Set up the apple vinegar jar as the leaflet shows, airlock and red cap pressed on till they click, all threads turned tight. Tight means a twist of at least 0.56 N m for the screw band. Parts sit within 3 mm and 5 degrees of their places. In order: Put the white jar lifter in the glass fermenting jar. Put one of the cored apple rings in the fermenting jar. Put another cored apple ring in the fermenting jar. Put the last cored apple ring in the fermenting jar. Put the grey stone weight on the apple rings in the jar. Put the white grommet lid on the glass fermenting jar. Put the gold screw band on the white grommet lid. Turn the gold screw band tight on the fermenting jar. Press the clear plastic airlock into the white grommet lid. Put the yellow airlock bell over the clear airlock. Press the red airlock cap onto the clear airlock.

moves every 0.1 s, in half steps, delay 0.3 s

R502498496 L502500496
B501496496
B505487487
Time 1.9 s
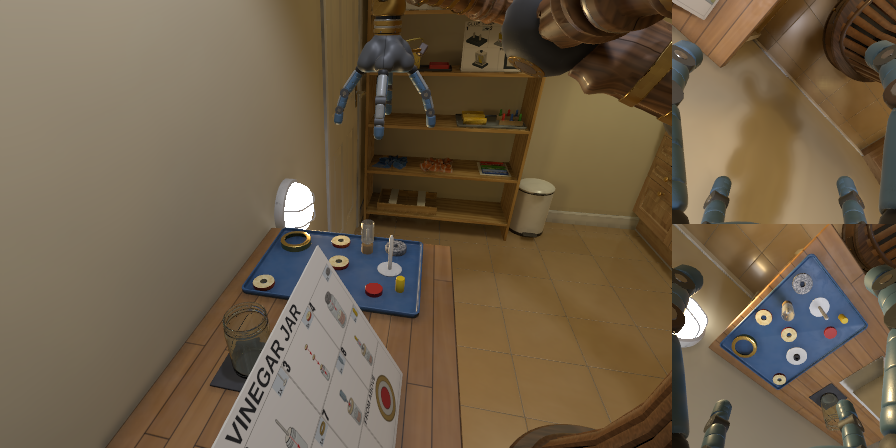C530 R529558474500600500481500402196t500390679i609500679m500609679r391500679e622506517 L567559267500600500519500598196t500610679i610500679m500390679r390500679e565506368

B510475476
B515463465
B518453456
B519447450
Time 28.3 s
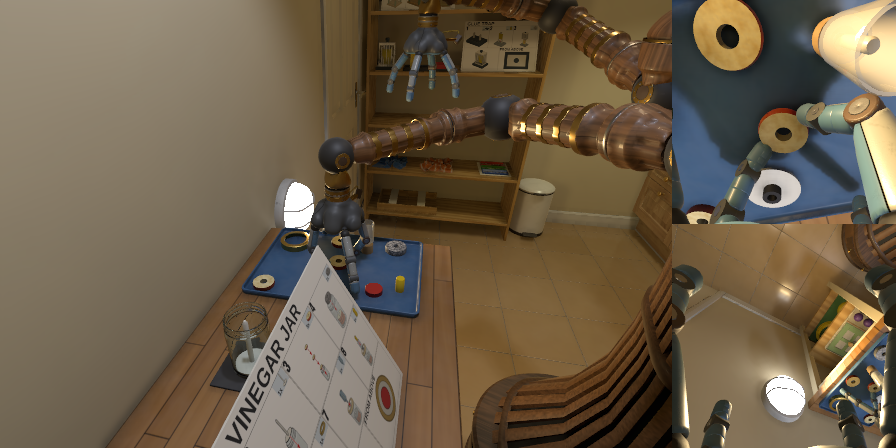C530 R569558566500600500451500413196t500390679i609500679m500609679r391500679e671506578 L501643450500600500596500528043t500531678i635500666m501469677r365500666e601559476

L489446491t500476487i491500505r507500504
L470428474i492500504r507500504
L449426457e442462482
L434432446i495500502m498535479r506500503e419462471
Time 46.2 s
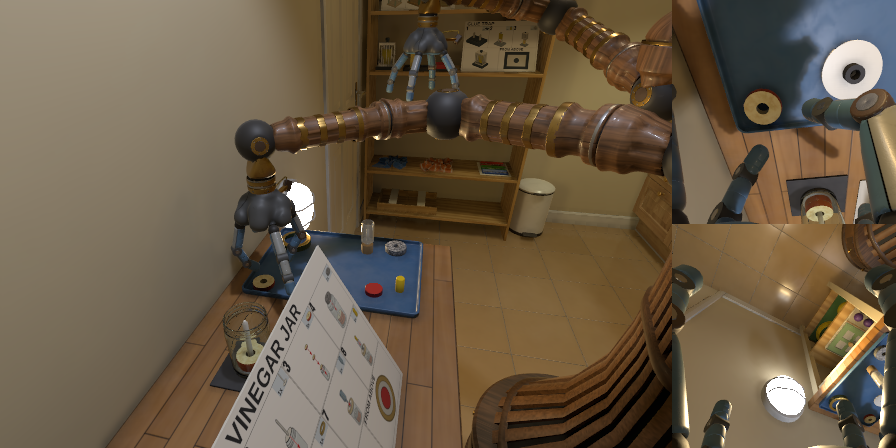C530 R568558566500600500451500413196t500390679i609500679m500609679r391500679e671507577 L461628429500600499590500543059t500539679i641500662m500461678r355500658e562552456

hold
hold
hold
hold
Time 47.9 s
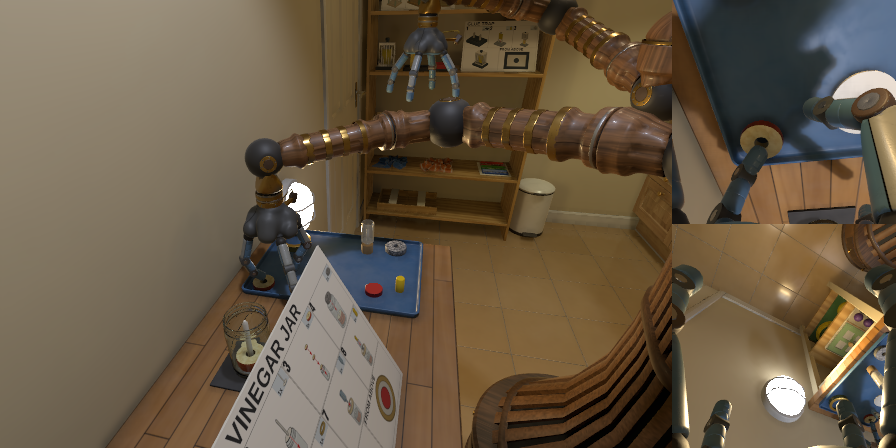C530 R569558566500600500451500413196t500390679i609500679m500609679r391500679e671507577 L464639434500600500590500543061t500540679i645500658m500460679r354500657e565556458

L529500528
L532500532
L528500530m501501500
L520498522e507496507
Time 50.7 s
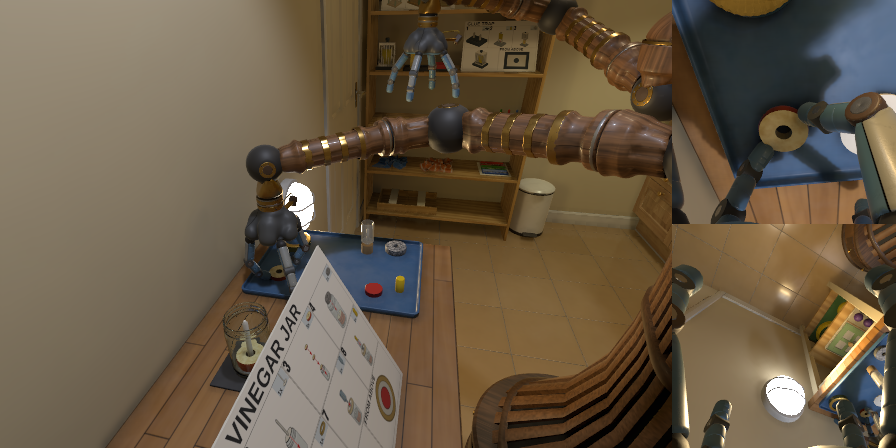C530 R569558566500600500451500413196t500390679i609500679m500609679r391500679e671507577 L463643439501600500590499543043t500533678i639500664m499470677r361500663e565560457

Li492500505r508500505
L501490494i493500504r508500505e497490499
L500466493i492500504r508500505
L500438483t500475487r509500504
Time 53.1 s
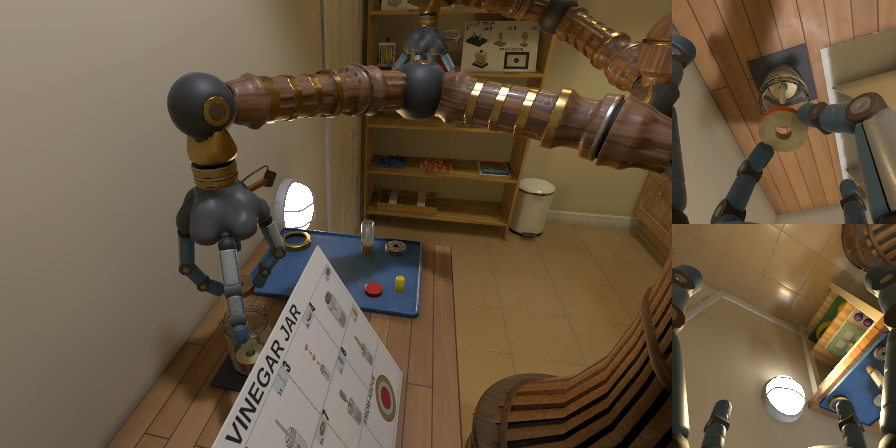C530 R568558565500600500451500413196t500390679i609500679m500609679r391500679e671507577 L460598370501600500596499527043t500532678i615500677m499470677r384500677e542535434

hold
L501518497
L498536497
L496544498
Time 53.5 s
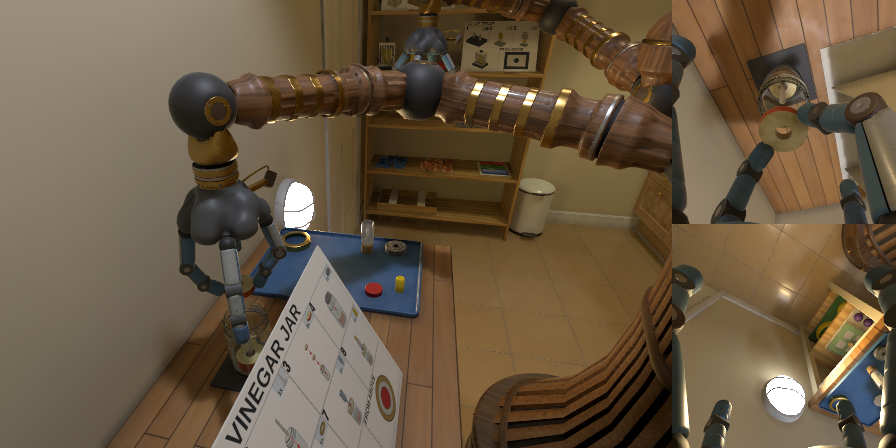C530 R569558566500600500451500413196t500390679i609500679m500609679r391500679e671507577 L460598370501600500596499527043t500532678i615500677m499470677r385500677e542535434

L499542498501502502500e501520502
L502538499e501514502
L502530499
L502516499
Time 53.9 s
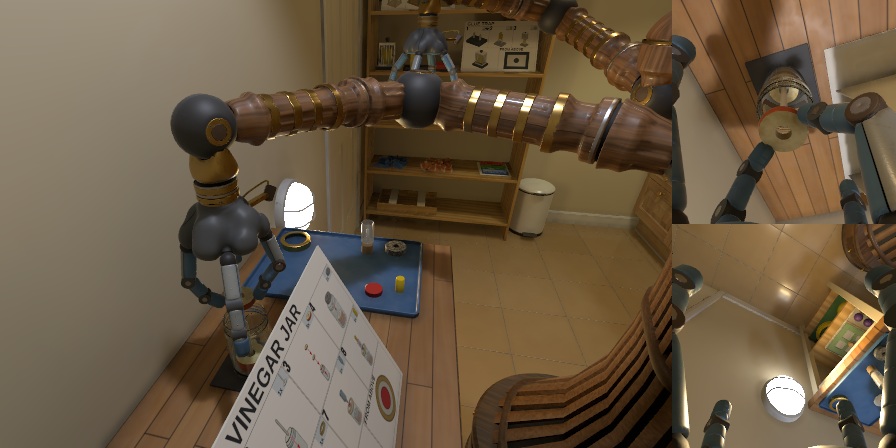C530 R568558566500600500451500413196t500390679i609500679m500609679r391500679e671507577 L459606370501600500596499527043t500532678i615500677m499470677r385500677e541539434

hold
L502498496
hold
Lt500481491m502527486
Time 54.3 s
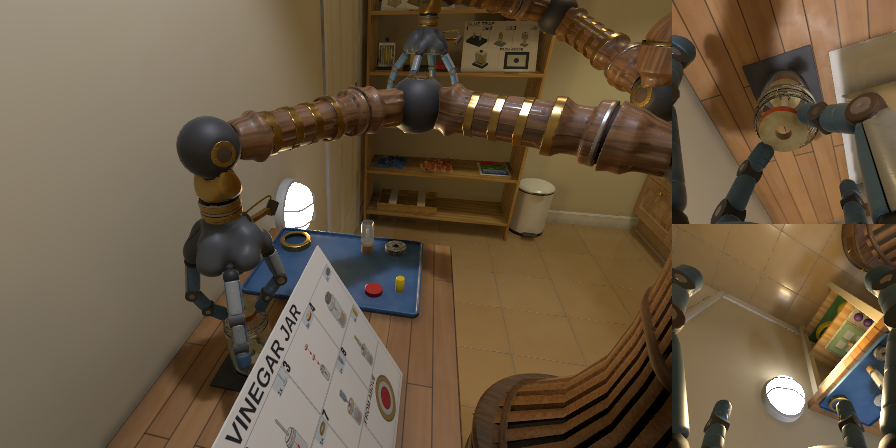C530 R569558566500600500451500413196t500390679i609500679m500609679r391500679e671507577 L459611370500600500597500526043t500532678i615500677m499470677r385500677e541541434

Lt500493497m501510496
Lt500501500m500499500
Lt500501500
Lt500501499m499499499
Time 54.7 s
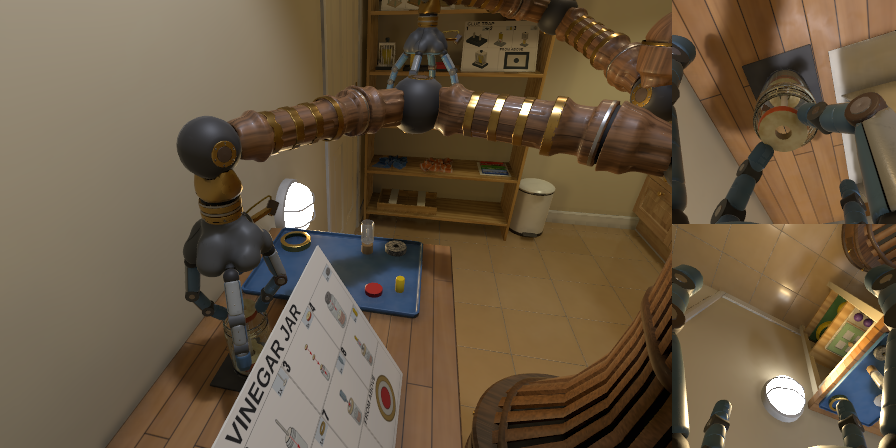C530 R568558566500600500451500413196t500390679i609500679m500609679r391500679e671507577 L459611370500600500597500526043t500532678i615500677m500470677r385500677e541541434

Lt500501499m500499499
Lt500505500i509500496m500494500r491500496
Lt500513501i519500490m500486501r483500491
Lt500514501i518500490m500485501r480500488
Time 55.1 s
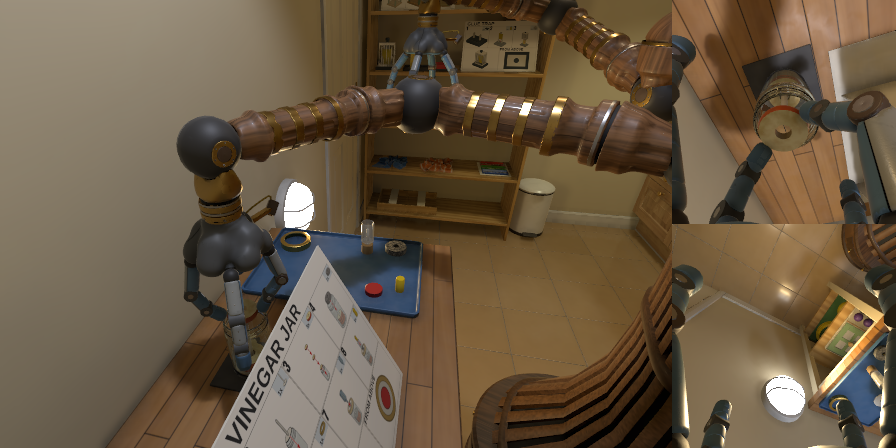C530 R568558566500600500451500413196t500390679i609500679m500609679r391500679e671507577 L459611370500600500597500526049t500535678i615500677m500467678r385500677e541541434

Lt500508501i516500489m500490501r481500487
Li513500491r485500489
L502500499i510500493r490500492
Li507500494
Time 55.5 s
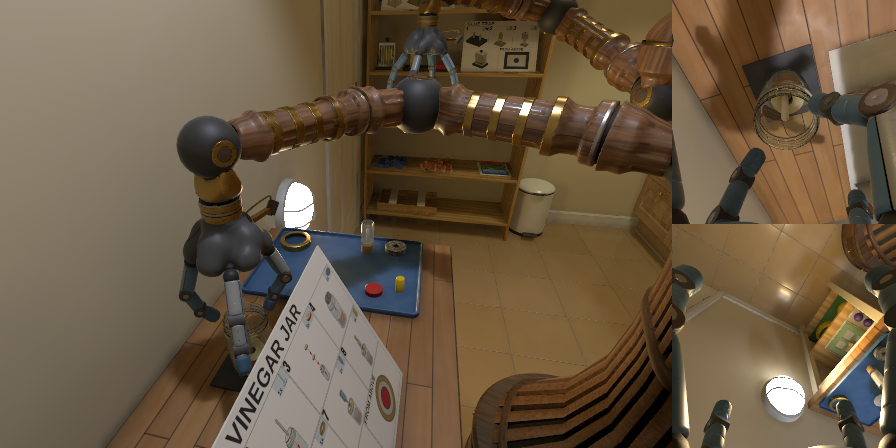C530 R568558566500600500451500413196t500390679i609500679m500609679r391500679e671507577 L459611370500600500597500526075t500548679i632500668m500454678r368500668e541541434

hold
Li502500498r496500496
Li503500497r495500496
Li503500497
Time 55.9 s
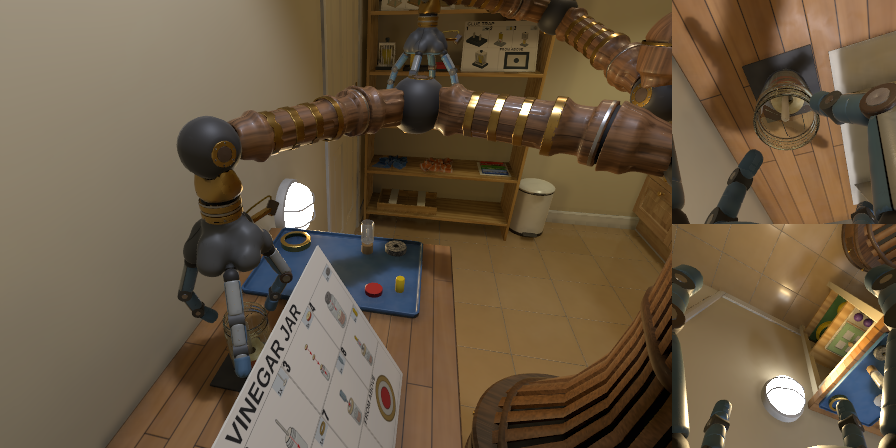C530 R568558566500600500451500413196t500390679i609500679m500609679r391500679e671507577 L459611370500600500597500526077t500549679i643500660m500452679r358500661e542541434

L502494499i505500496
L509474506r499500499e503484505
L517452518500506500500t500496500i505500495m500503500e515472519
L536444541498518501500t500495500m500505500e533470541
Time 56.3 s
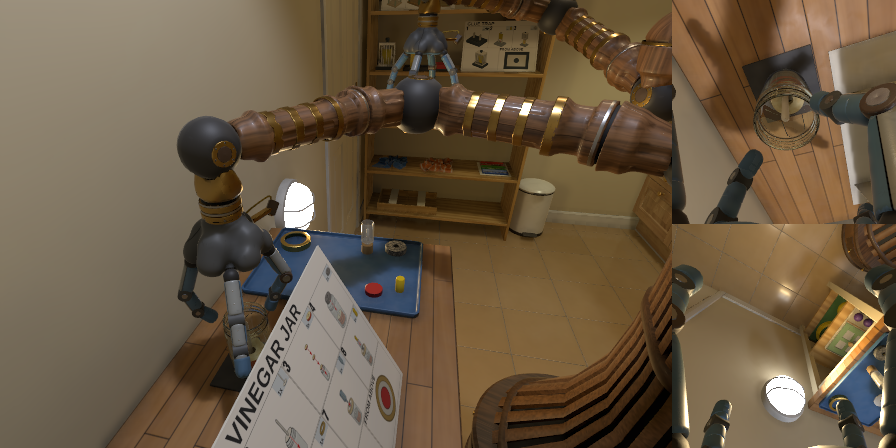C530 R568558566500600500451500413196t500390679i609500679m500609679r391500679e671507577 L459611370500600500597500526077t500549679i641500662m500452679r354500658e542541434

L555452562500528500500
L565462577500532500500t500493497i503500498m500509497r502500502
L569474579499532498500t500499500i505500496m500501500r501500500e566492568
L570484581499534498500e574494568
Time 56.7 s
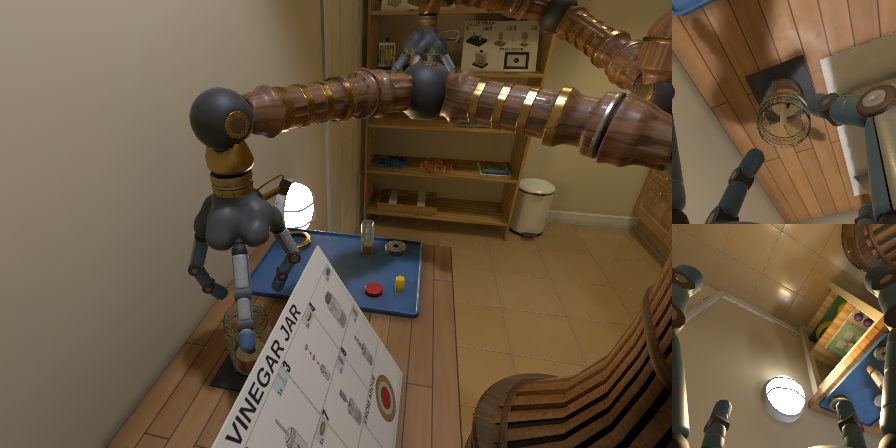C530 R568558565500600500451500413196t500390679i609500679m500609679r391500679e671506578 L465602377499600500598501517070t500545679i642500661m500455679r354500657e546536439

L570490581501534497500r499500499e575496563
L570496581501534497500r495500496e576498557
L570498581501534497500r495500496e582498555
L571502582501534497500e584502552
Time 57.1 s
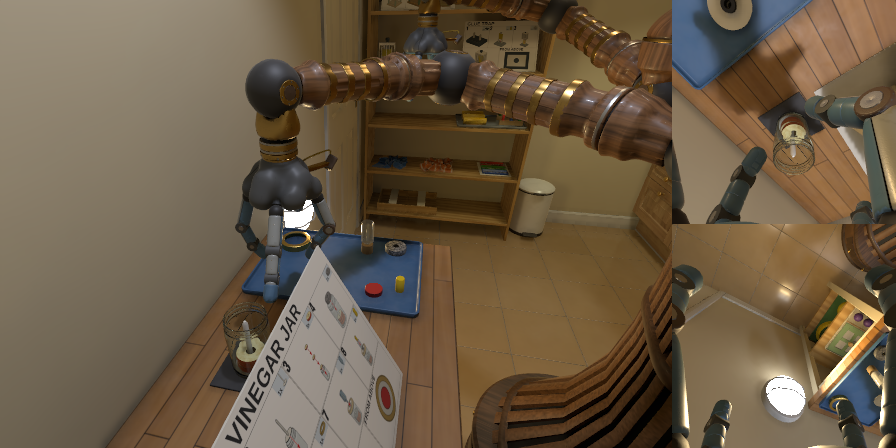C530 R569558566500600500451500413196t500390679i609500679m500609679r391500679e671506578 L480597394498600500600502492066t500543679i645500659m500458678r358500661e562533455

L571506582501532497500e586506548
L570510581499532498500e587508542
L569512579499532498500e589510538
L567516580501522497500e585512532
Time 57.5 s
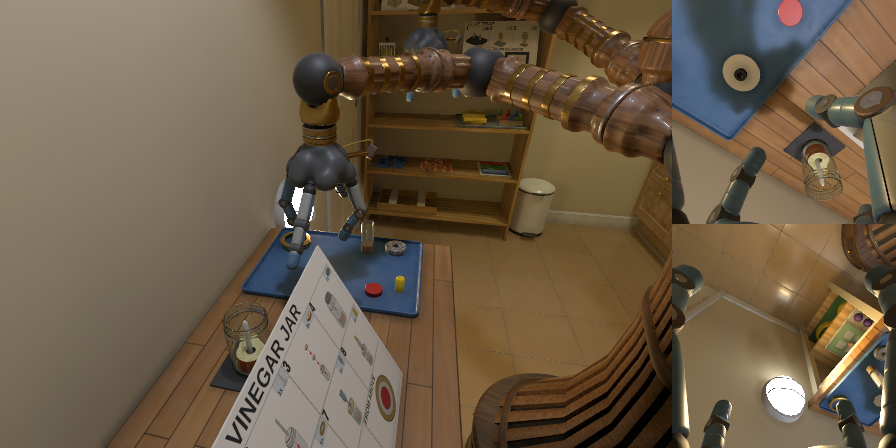C530 R569558566500600500451500413196t500390679i609500679m500609679r391500679e671506578 L495597413499600500594501467067t500543679i645500659m500457679r355500658e581532468

L567520580e587514528
L568524577502502499500e586518523
L567526576e586518519
L567532576e582522514
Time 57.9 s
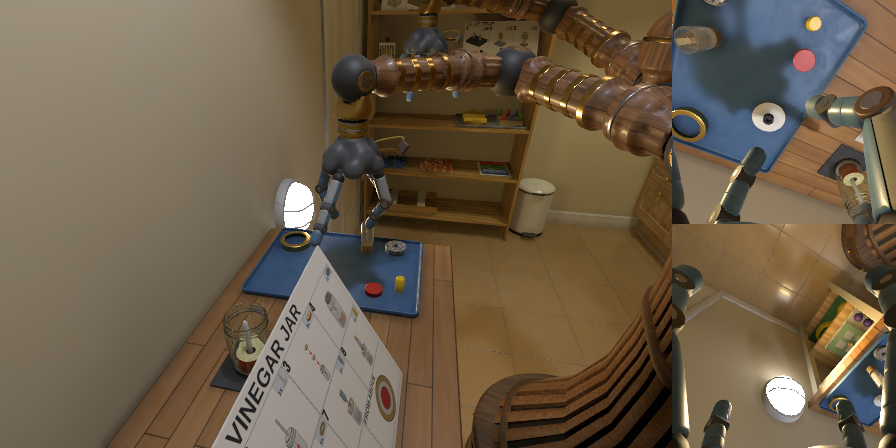C530 R569558566500600500451500413196t500390679i609500679m500609679r391500679e671506578 L510600431499600500586500450067t500543679i645500659m500457679r355500659e602533476

L565538574e583528511
L563546571e577530506
L558554567e570534503
L550566558e557538502
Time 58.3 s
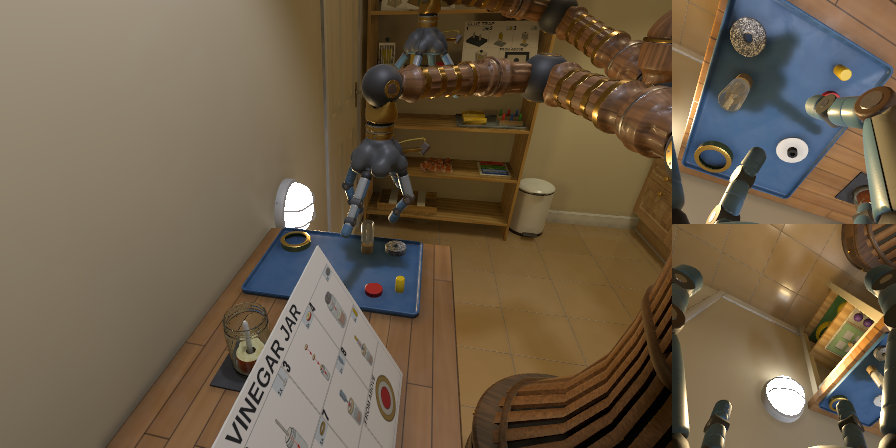C530 R569558566500600500451500413196t500390679i609500679m500609679r391500679e671506578 L525607448499600500586501449067t500543679i645500659m500457679r355500659e622537481

L542574547e542538498
L528574527e525544497
L513554513e511534498
L504530502e497514499
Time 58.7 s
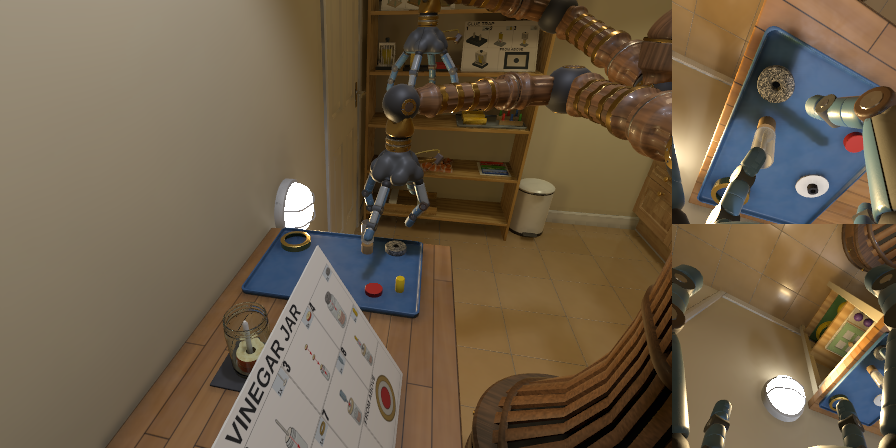C530 R569558566500600500451500413196t500390679i609500679m500609679r391500679e670506577 L537620463500600500586500449067t500543679i645500659m500457679r355500659e639544481

Le493504500
hold
L501496497500500500500
L502502496
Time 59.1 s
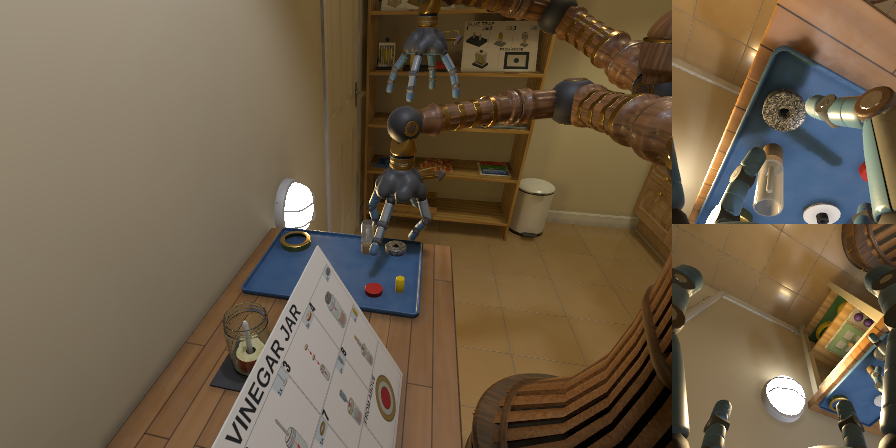C530 R568559566500600500451500413196t500390679i609500679m500609679r391500679e670506578 L540630466500600500586500449067t500543679i645500659m500457679r355500659e643551481

L501516497500504500500
L501532497500506500500
L501540497500506500500
L501540497
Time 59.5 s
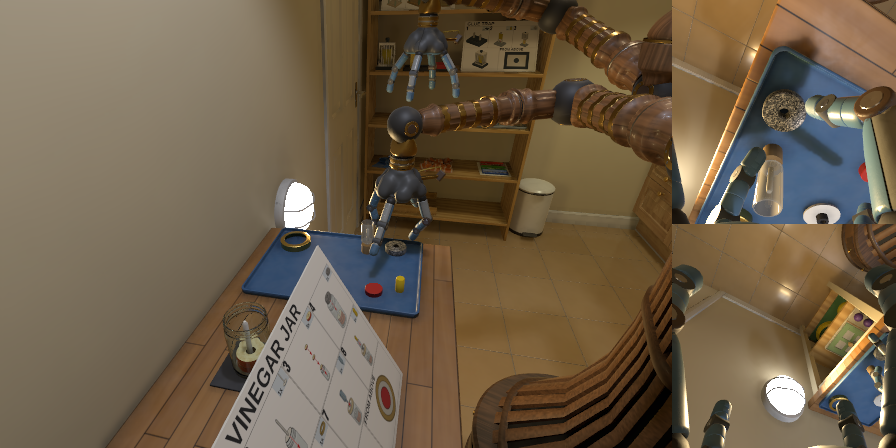C530 R569558566500600500451500413196t500390679i609500679m500609679r391500679e670506577 L540631465500600500586500449067t500543679i645500659m500457679r355500659e643552481

L501534497e494514499
L501528497e494512499
L501516497
hold
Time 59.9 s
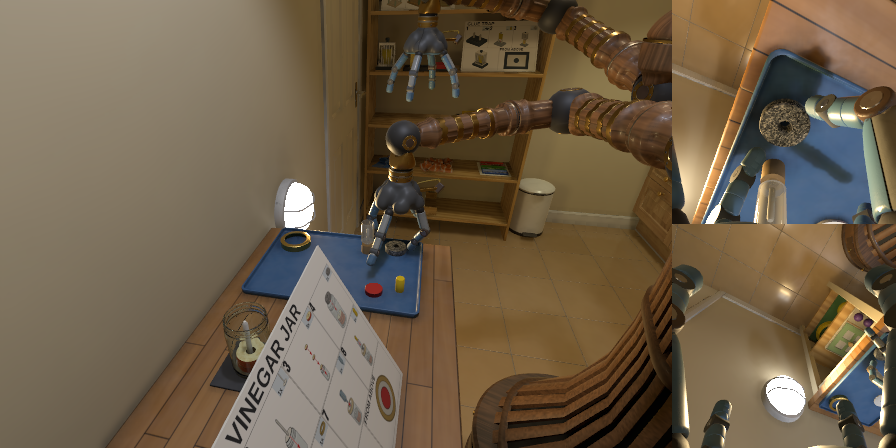C530 R569558566500600500451500413196t500390679i609500679m500609679r391500679e670506577 L540639466500600500584500446067t500543679i645500659m500457679r355500659e642557480

hold
Lt500497500m500502500
Lt500494500m500505500
hold
Lt500494500m500505500
Lt500494500m500505500
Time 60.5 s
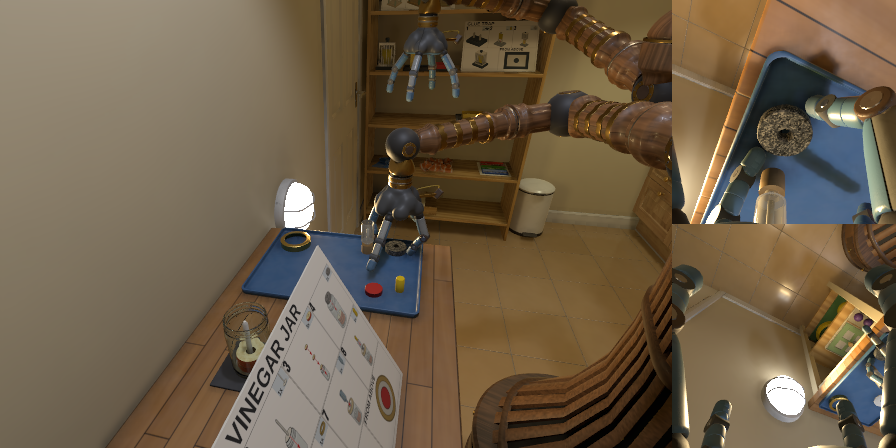C530 R569558566500600500451500413196t500390679i609500679m500609679r391500679e670506578 L540642466500600500584500446066t500543679i645500659m500457679r355500659e642558480

Lt500499499m500505500
Lt500498499m501500500
Lt500495498i500500499m500505498r500500499
Lt500491497i497500502m500508496r503500502
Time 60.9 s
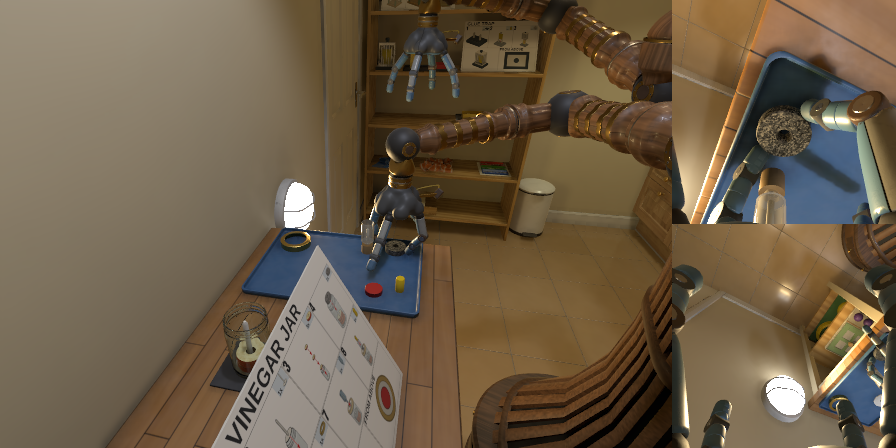C530 R569558566500600500451500413196t500390679i609500679m500609679r391500679e670506578 L540642466500600500584500446054t500536680i645500659m500463679r355500659e642558480

Lt500490496i493500506m500512495r507500506
Li493500506r507500506
Li494500505r506500504
Li494500504r506500504
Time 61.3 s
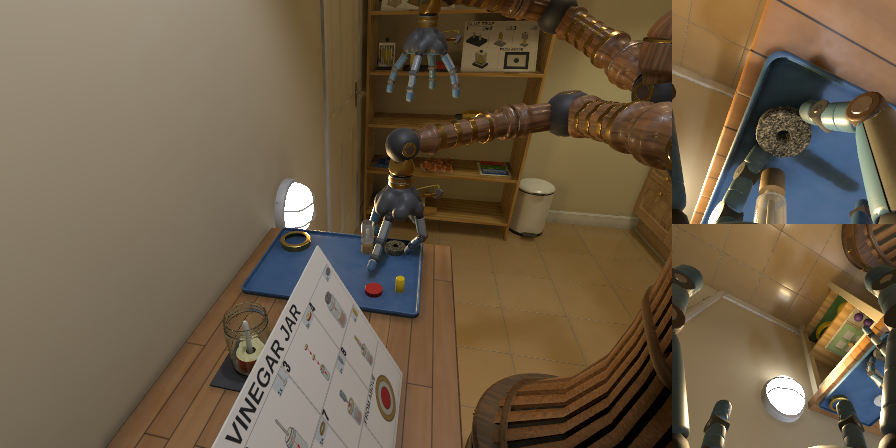C530 R569558566500600500451500413196t500390679i609500679m500609679r391500679e670506577 L540642466500600500584500446052t500535679i640500663m500464679r361500663e642558480

Lr505500503
Li498500502r507500504
L501494497r507500504
L501470497t500492497r507500504
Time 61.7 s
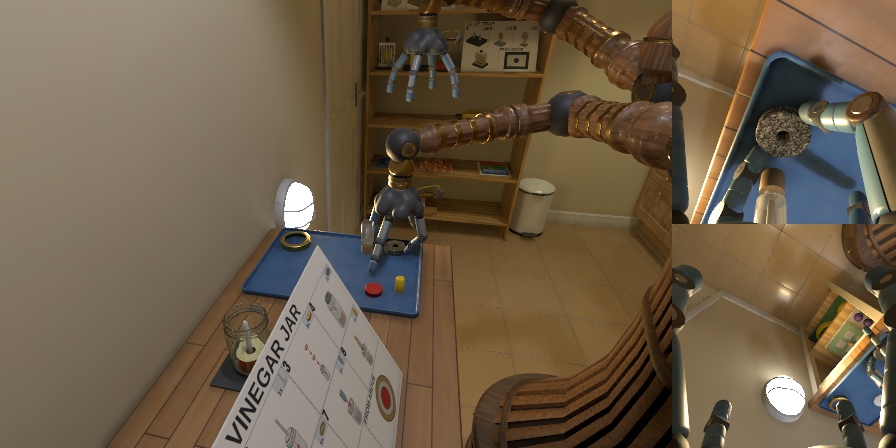C530 R569558566500600500451500413196t500390679i609500679m500609679r391500679e670506578 L540642466500600500584500446051t500534679i630500670m500464678r369500669e642558480

L499442496i499500500r507500503
L494416492i497500502r506500503e493454505
L487400485i495500503r505500502e479444505
L477396477i495500503r505500502e469444504
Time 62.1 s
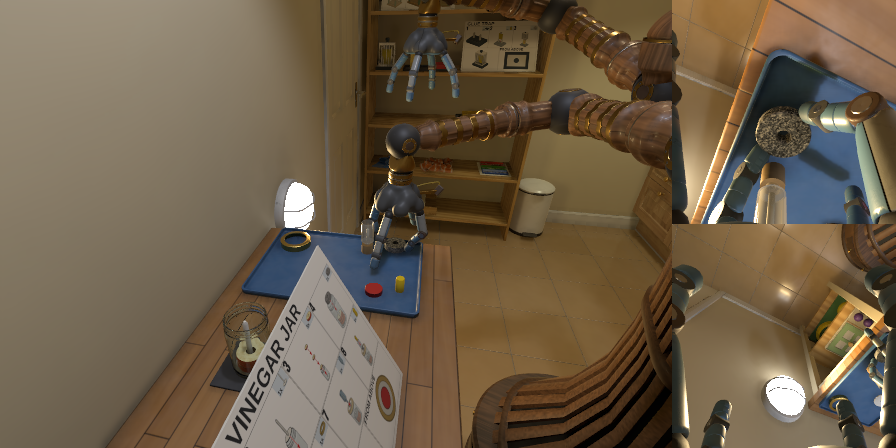C530 R568558566500600500451500413196t500390679i609500679m500609679r391500679e670506578 L540638466500600500584500446051t500534679i629500671m500464678r376500673e642557480

Re494504502 L467402469i498500501e458450502
L456408460i498500501e444450500
Re496504501 L447420451
L440430444
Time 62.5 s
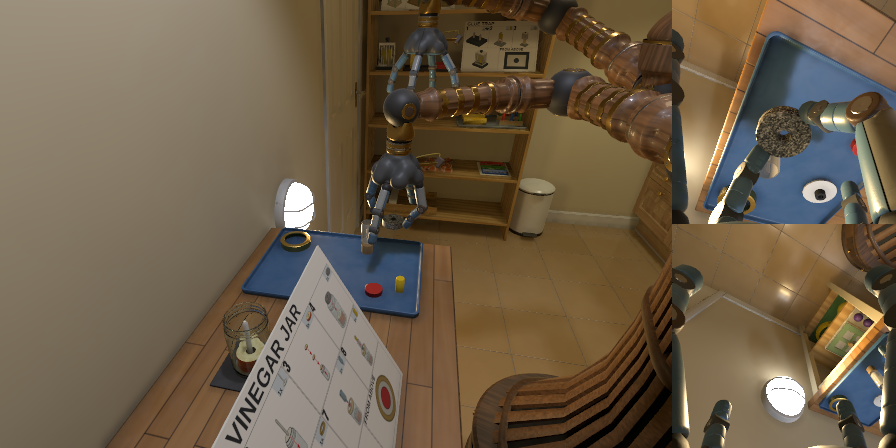C530 R569558566500600500451500413196t500390679i609500679m500609679r391500679e670507577 L536617462500600500584500446051t500534679i624500674m500464678r383500676e640546481

L435438438
L429452432
L427460429
L427468426500492500500e404480476
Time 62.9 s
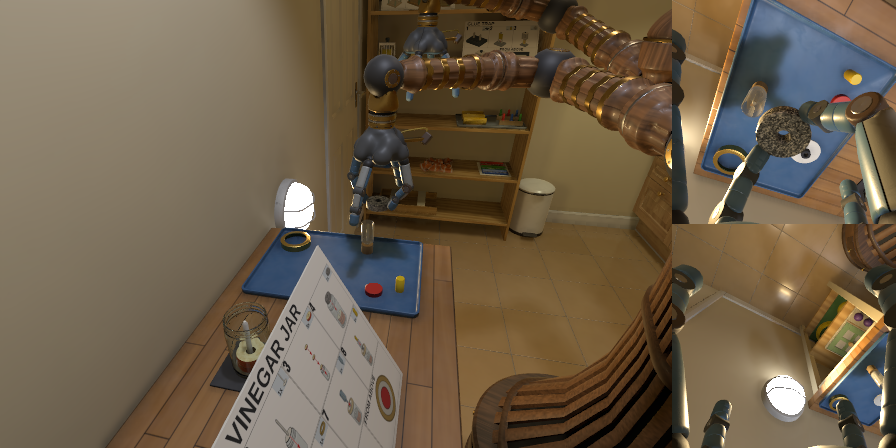C530 R568558566500600500451500413196t500390679i609500679m500609679r391500679e670506577 L524600452500600500584500446051t500534679i623500674m500464678r384500677e626535481

L430474422501484502500e406484472
L430482419501476502500e405492468
L431488417498470501500e409502466
L432492416498468501500e410500460
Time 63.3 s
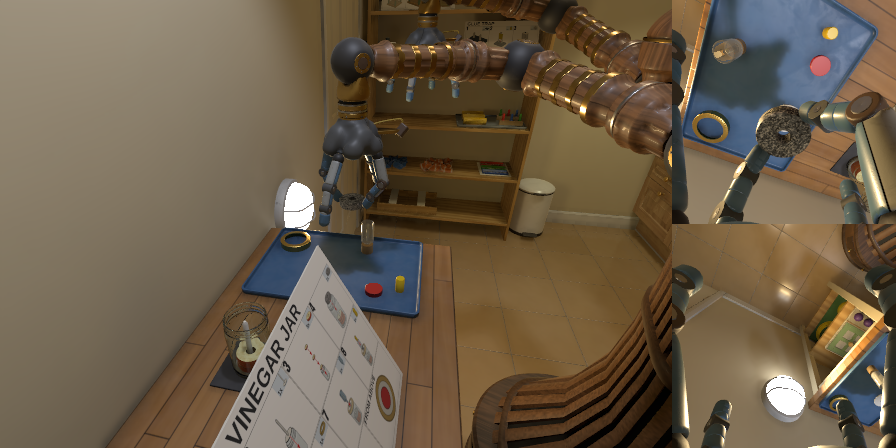C530 R568558566500600500451500413196t500390679i609500679m500609679r391500679e671506578 L507592437501600500586499450051t500534679i623500674m500464678r384500677e605530477

L434496414501468502500e412502456
L436500410501468502500e414504452
L439502408499468503500e417510450
L442506409499468503500e419512446
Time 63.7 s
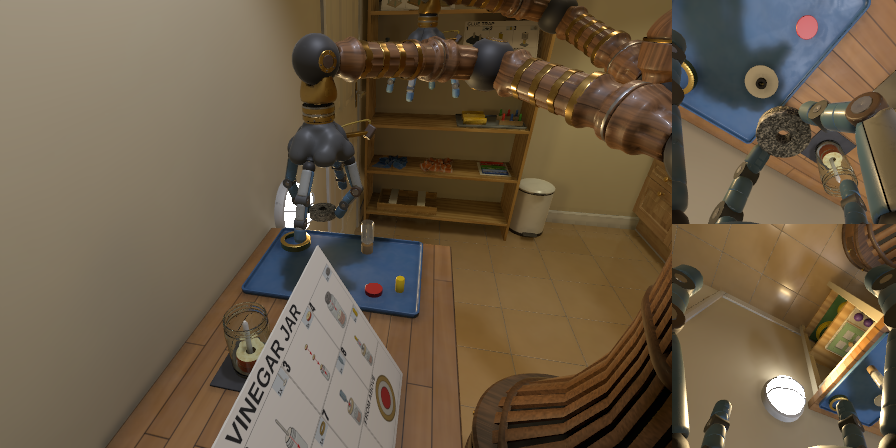C530 R568558566500600500451500413196t500390679i609500679m500609679r391500679e671506578 L492590419501600500595499470051t500534679i623500674m500464678r384500677e585528469

L444508408501468502500e420512441
L447512405501468502500e426512439
L449514404499468503500e430516437
L450516406499470503500e432516433
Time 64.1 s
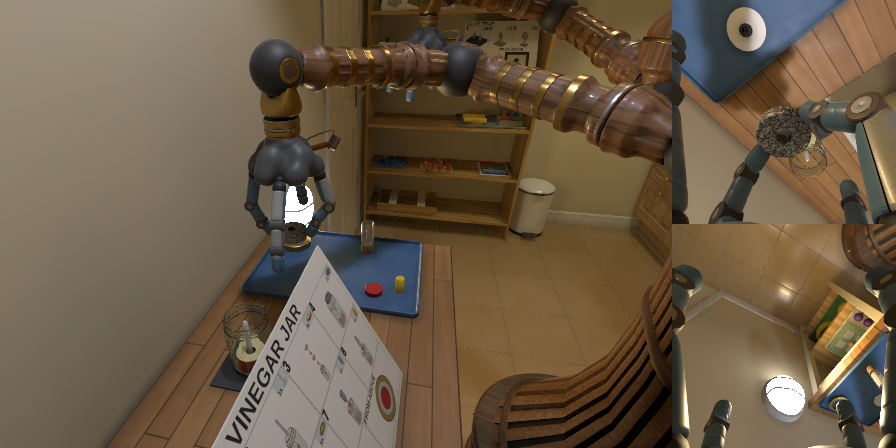C530 R569558566500600500451500413196t500390679i609500679m500609679r391500679e671506578 L478591400501600500600499494051t500534679i623500674m500464678r384500677e566529458

L452518409499474503500e434514429
L462516424501484502500e448514439
L473512443e463510453
L487504470
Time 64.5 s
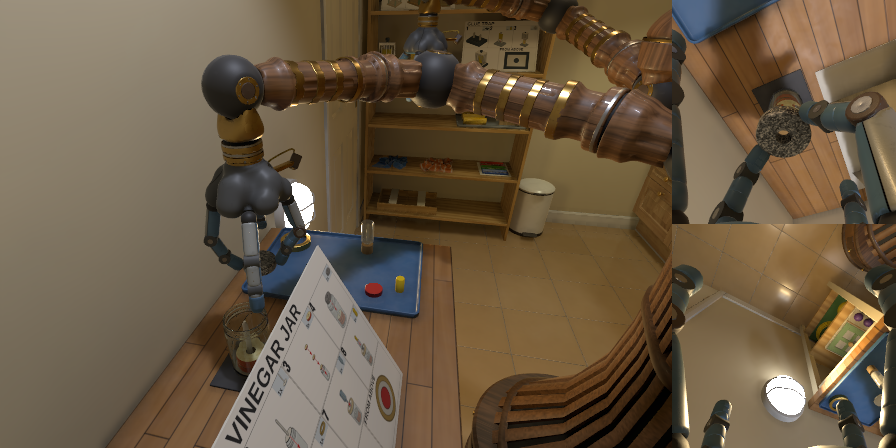C530 R568558566500600500451500413196t500390679i609500679m500609679r391500679e671506578 L466595380501600500598499518051t500534679i623500674m500464678r384500677e550531444

hold
L503498501
L503498501498500501500
L502502499i498500501m501513495
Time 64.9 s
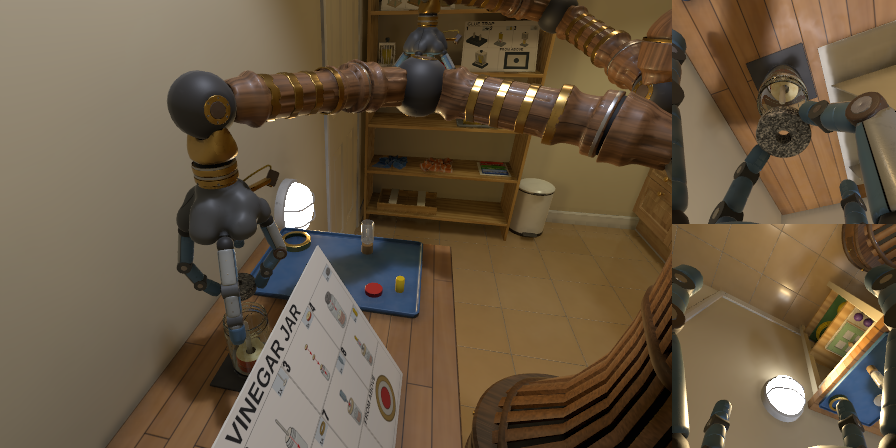C530 R568558565500600500451500413196t500390679i609500679m500609679r391500679e671506578 L460597370501600501597499522051t500534679i623500674m499464678r384500677e542533434

L501518497
L501534497
L501542497
L502542499
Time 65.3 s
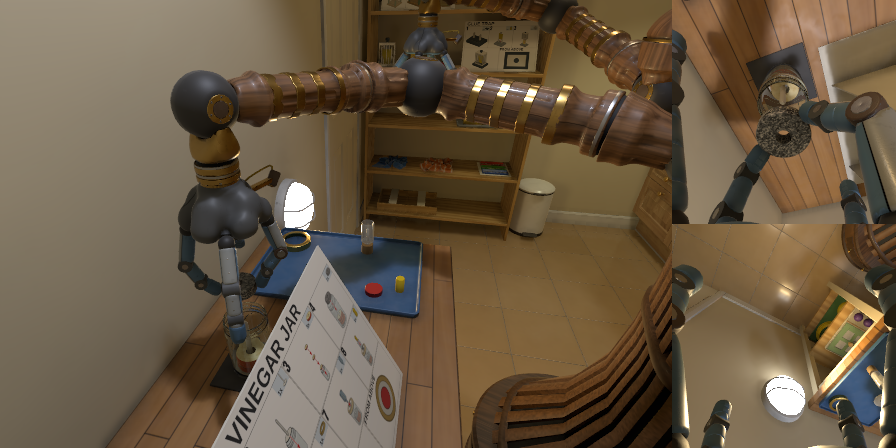C530 R569558566500600500451500413196t500390679i609500679m500609679r391500679e671506578 L461598370500600500597500522051t500534679i622500675m500464678r384500677e542533434

L502540499e501522502
L502532499e500514500
L502516499
hold
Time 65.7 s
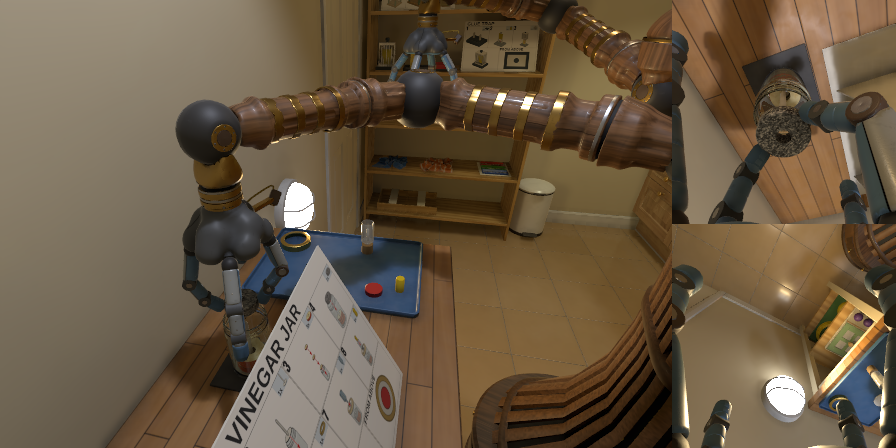C530 R568558566500600500451500413196t500390679i609500679m500609679r391500679e671506578 L460607370500600500597500522051t500535679i621500675m500464678r384500677e542539435

hold
hold
hold
hold
hold
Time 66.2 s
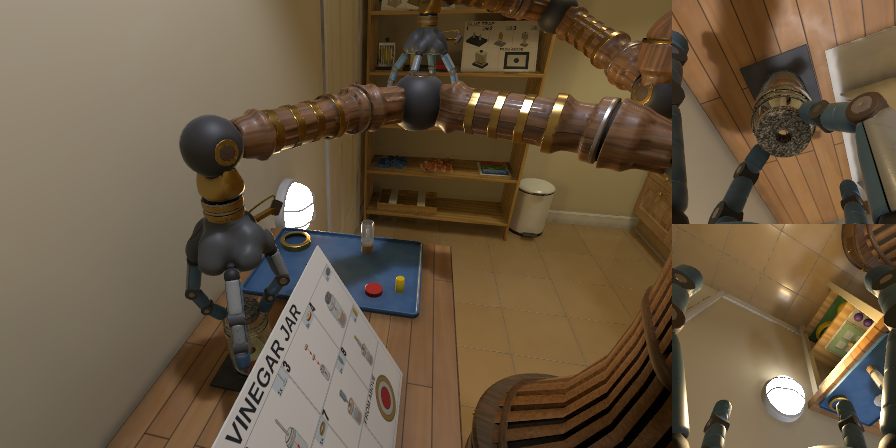C530 R568558566500600500451500413196t500390679i609500679m500609679r391500679e671507578 L460611370500600500597500522051t500535679i621500675m500464678r384500677e542540435

L502498499
hold
hold
Li499500500m499513494
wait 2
L501500497t500492497i497500501m501512495
hold
Li496500501
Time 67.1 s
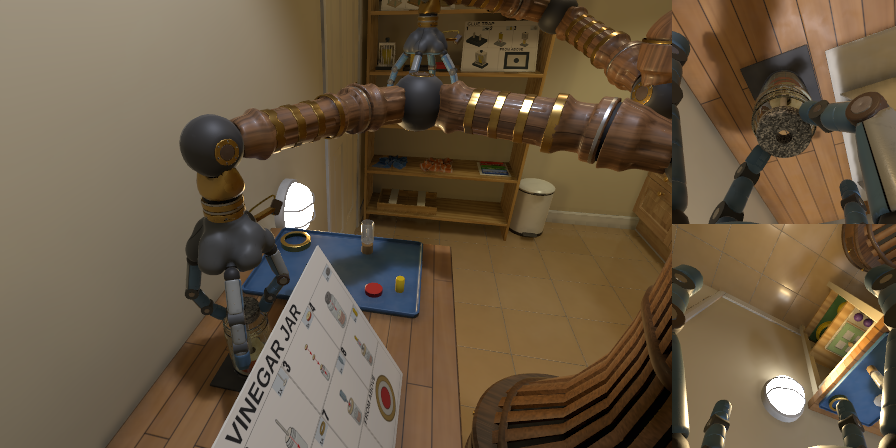C530 R568558566500600500451500413196t500390679i609500679m500609679r391500679e671507578 L460611370500600500597500522051t500535679i620500675m499464678r384500677e542540435

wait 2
Lt500496499m500506498
Lt500499500i501500500m500501500
Lt500501500m500499500
Lt500501500i501500500m500498500
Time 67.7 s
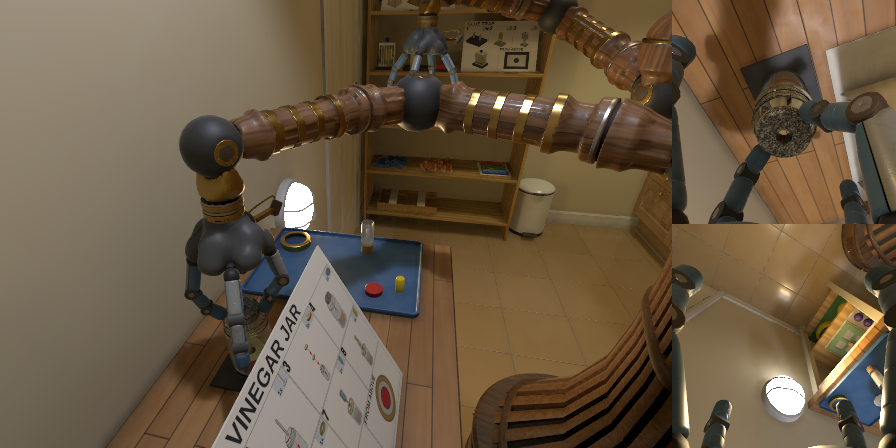C530 R568558566500600500451500413196t500390679i609500679m500609679r391500679e671507578 L460611370500600500597500522051t500535679i615500677m499464678r384500677e542540435

Lt500502499m500498499
Lt500506500i507500497m500495500r493500497
Lt500511500i516500491m500489501r484500491
Lt500513500i517500490m500486501r483500491
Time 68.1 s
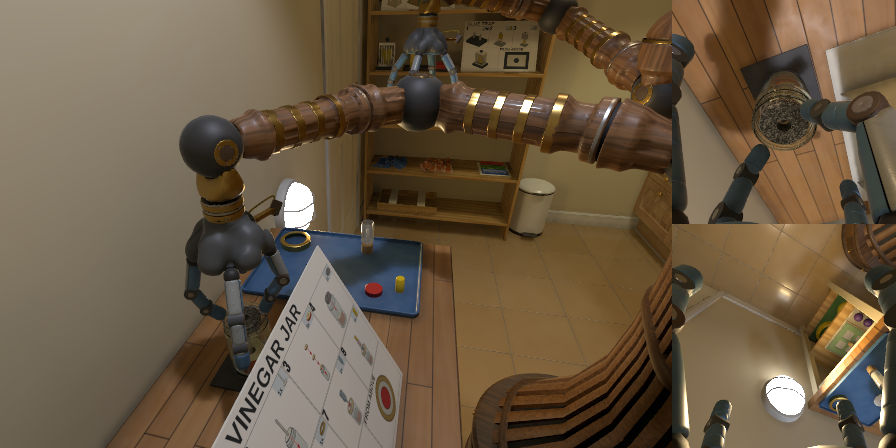C530 R568558566500600500451500413196t500390679i609500679m500609679r391500679e671507578 L460611370500600500597500522054t500537679i617500676m499463678r384500677e542540435

Li516500489m501490501r484500490
Li514500490r486500490
Li511500492r488500490
Li508500494m500499500r491500493
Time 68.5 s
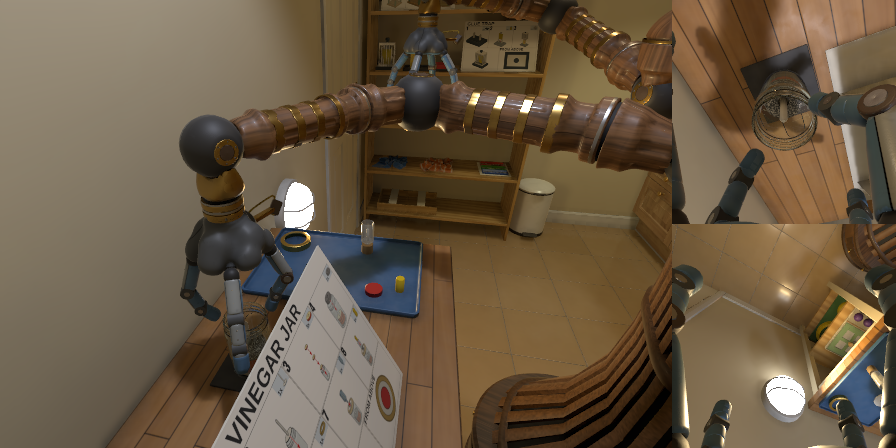C530 R568558566500600500451500413196t500390679i609500679m500609679r391500679e671507578 L460611370500600500597500522078t500549679i632500668m499452679r369500669e542540435

hold
Lr497500498
hold
hold
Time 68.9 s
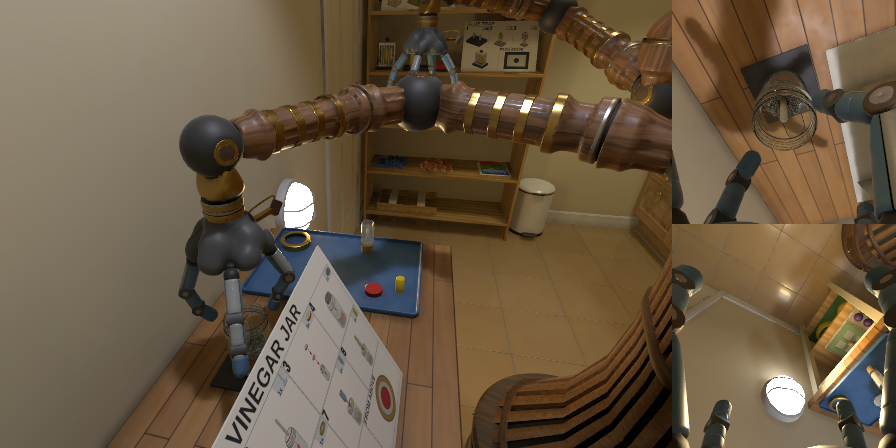C530 R568558566500600500451500413196t500390679i609500679m500609679r391500679e671507578 L460611370500600500597500522083t500551679i645500658m500448679r355500658e542540435

L501498497t500494500m500506500
L501496497
L501496497t500494500
Lt500494500m500506500
Lt500495500m500506500
Lt500494500m500506500
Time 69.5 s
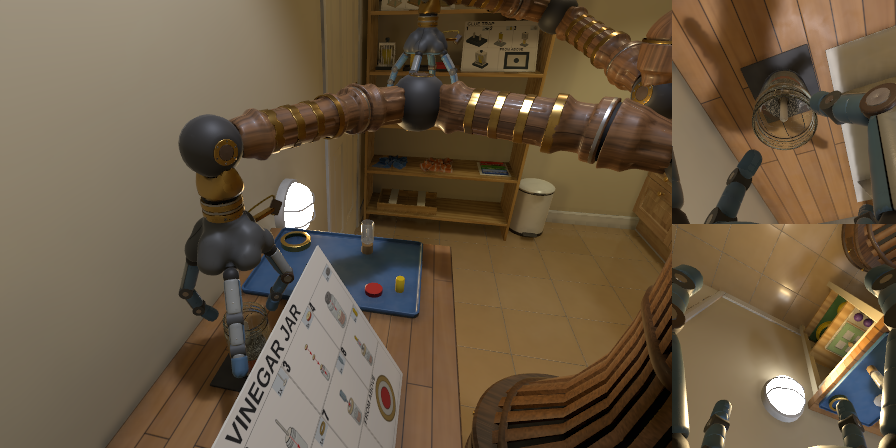C530 R568558566500600500451500413196t500390679i609500679m500609679r391500679e671507578 L460611370500600500597500522076t500547679i646500658m500452679r354500657e542540435

Lt500494500m500506500
Lt500495500m500506500
Lt500495500m500506500
Lt500495500m500506500
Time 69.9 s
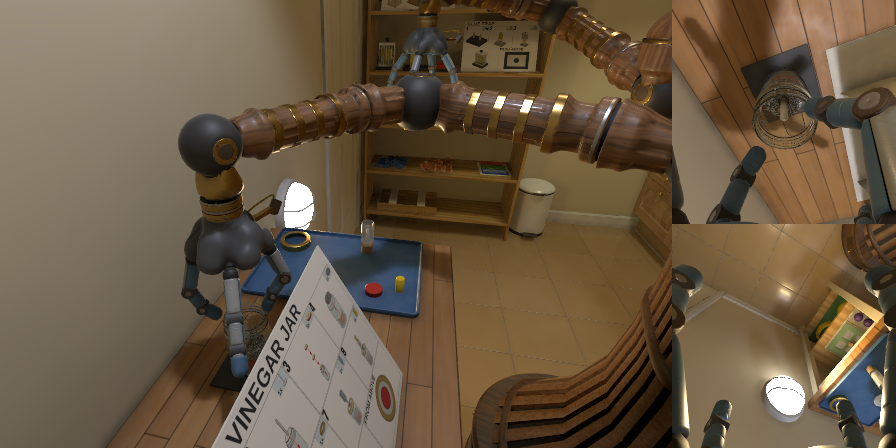C530 R568558566500600500451500413196t500390679i609500679m500609679r391500679e671507578 L460611370500600500597500522063t500540679i646500658m500458679r354500657e542540435

Lt500495500m500506500
Lt500495500m500506500
Lt500495500m500506500
Lt500495500m500506500
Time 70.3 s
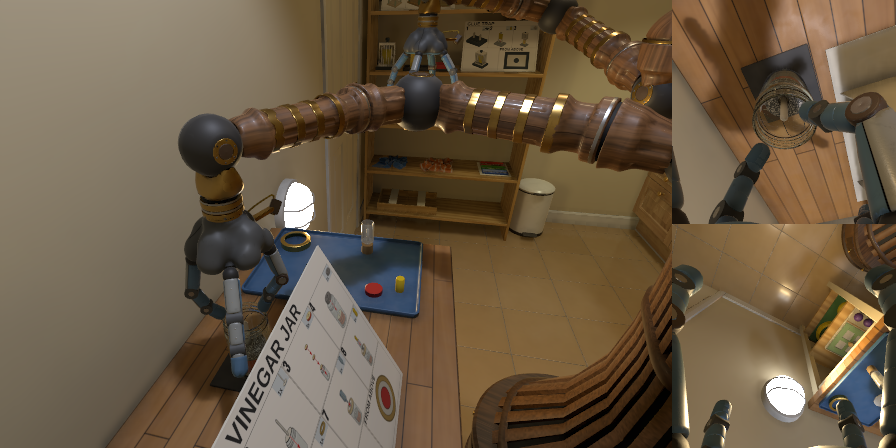C530 R568558566500600500451500413196t500390679i609500679m500609679r391500679e671507578 L460611370500600500597500522049t500534679i646500658m500465679r354500657e542540435

Lt500495500m500506500
Lt500494500m500506500
L501502497t500494500m500507500
L501504497t500494499m500507499
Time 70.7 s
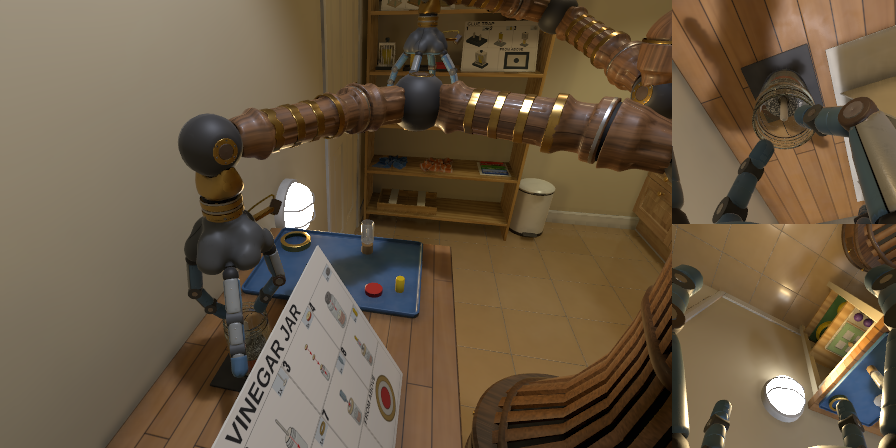C530 R568558566500600500451500413196t500390679i609500679m500609679r391500679e671507578 L460611370500600500597500522036t500528679i646500658m500472679r354500657e542540435

L502504499t500494500m500507499
L502504499t500495500m500507499
L503506498t500495500
L502506496t500495500m500505500
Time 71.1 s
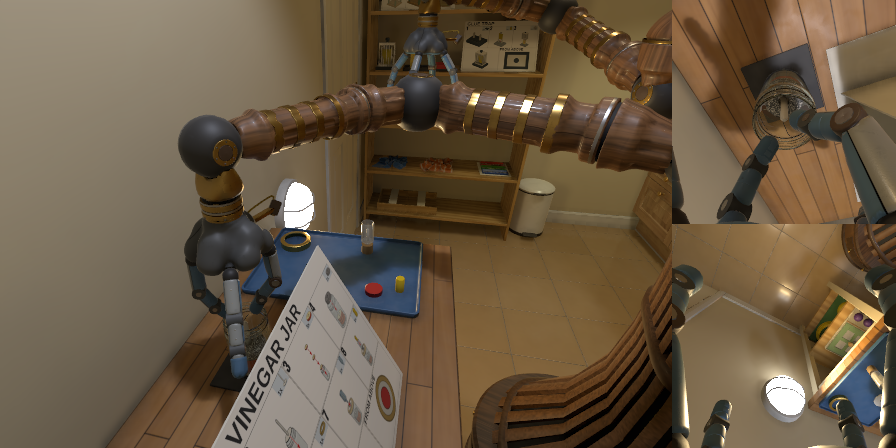C530 R568558566500600500451500413196t500390679i609500679m500609679r391500679e671507578 L460611370500600500597500522022t500520679i646500658m500479680r354500657e542540434

L501504497t500495500m500505500
L502504499t500495500m500505500
L502506499t500495500m500506500
L502506499t500495500m500506500
